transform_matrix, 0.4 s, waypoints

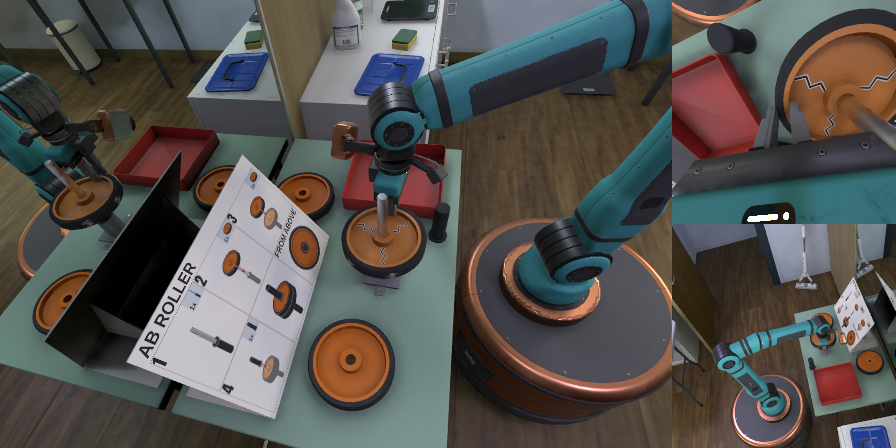R 487 177 152, 0 0 -100, 0 100 0, 17. Camera 368 645 734, 30 -53 -79, -93 -35 -12
matrix: -1.000 -0.002 0.003 0.487 -0.002 1.000 -0.001 0.177 -0.003 -0.001 -1.000 0.152; gripper: 0.017

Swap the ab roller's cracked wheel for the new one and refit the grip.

matrix: -1.000 -0.003 0.004 0.486 -0.003 1.000 -0.001 0.176 -0.004 -0.001 -1.000 0.309; gripper: 0.000
